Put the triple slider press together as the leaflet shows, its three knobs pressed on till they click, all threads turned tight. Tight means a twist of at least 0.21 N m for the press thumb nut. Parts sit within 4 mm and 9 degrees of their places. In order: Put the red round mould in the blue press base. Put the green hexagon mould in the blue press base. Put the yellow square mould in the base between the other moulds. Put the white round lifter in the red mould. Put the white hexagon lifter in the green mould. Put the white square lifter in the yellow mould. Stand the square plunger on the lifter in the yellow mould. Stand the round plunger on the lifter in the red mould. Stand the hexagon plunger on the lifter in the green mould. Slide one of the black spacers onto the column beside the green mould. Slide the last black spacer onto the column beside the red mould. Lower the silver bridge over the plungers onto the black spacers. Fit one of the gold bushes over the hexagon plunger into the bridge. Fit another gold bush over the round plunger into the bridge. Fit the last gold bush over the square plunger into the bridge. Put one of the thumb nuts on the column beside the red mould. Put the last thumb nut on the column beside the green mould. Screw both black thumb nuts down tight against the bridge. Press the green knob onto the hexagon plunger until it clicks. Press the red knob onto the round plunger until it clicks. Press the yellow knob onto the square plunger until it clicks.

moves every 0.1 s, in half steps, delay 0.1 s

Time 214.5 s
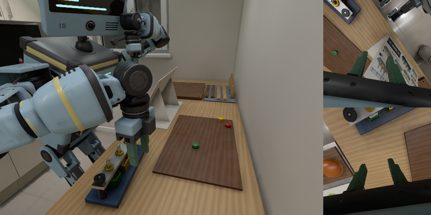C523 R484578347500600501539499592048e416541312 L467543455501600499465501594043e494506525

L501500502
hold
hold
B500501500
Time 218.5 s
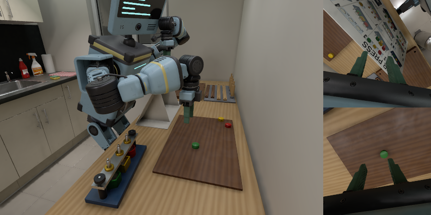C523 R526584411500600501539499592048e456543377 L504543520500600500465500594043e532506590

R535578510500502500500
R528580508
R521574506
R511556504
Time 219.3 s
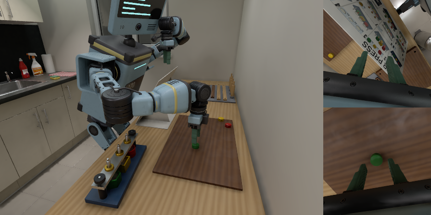C523 R534608413500600501541499591048e463554380 L504543520500600500465500594043e532506590

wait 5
R500508497
R502516496
R500524497
R500526500
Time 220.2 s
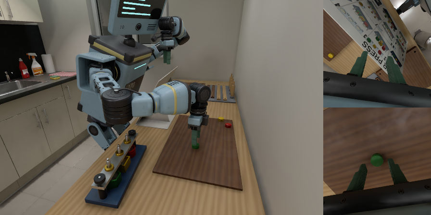C523 R534609413500600501541499591048e463554380 L504543520500600500465500594043e532506590

R500524500
R502518499
R500516500e500498500
R500512500
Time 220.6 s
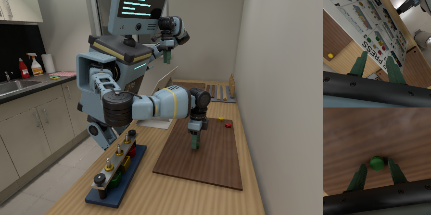C523 R534614413500600501541499591048e463556381 L504543520500600500465500594043e532506590

R500506500
hold
hold
R500500500500500500475
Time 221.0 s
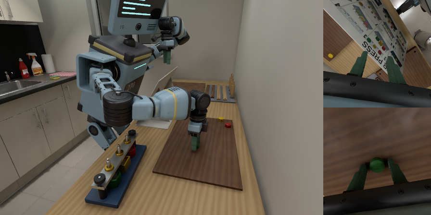C523 R534616413500600501541499591048e463556381 L504543520500600500465500594043e532506590

hold
hold
hold
hold
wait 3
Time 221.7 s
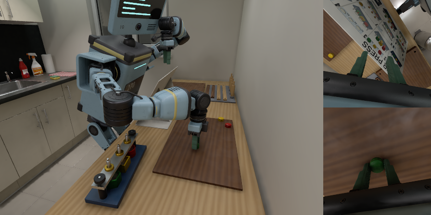C523 R534616413500600501541499591031e463556381 L504543520500600500465500594043e532506590

hold
R500500500500500500492
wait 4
R500484500
R496466498
R482442489
R465426477
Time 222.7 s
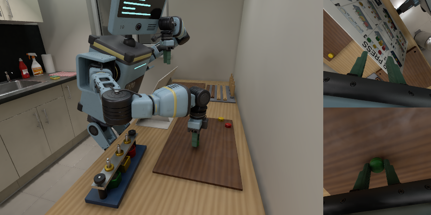C523 R534611412500600501540499591031e463555380 L504543520500600500465500594043e532506590

R446426465
R431438456501502502500
R423450450
R419458448
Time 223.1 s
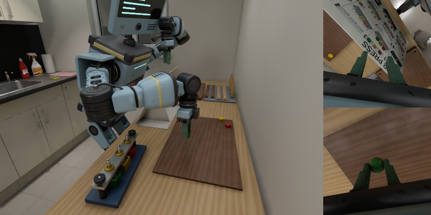C523 R521596404500600501541499591031e451549375 L504543520500600500465500594043e532506590

R415464447
R415468444
R415472444
R413474445
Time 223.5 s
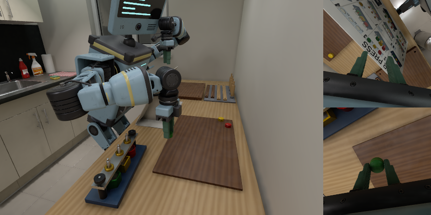C523 R502588391500600501541499591031e431545370 L504543520500600500465500594043e532506590

R413478445501500502500
R412482444
R411484442
R411486442
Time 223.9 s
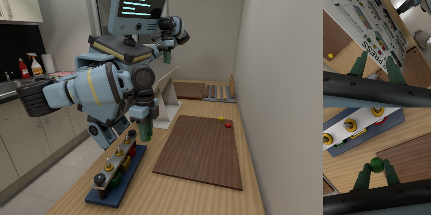C523 R483584379500600501541499591031e409543372 L504543520500600500465500594043e532506590

R500500500
hold
hold
hold
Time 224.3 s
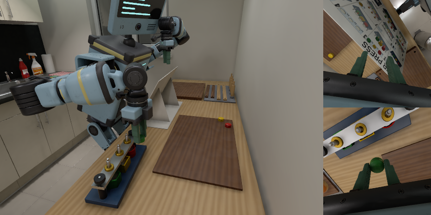C523 R481583377499600501541499591031e404542373 L505543520500600500465500594043e532506590

hold
R497498500 L498500501
R492492494 L511500507
R479488484 L521500516
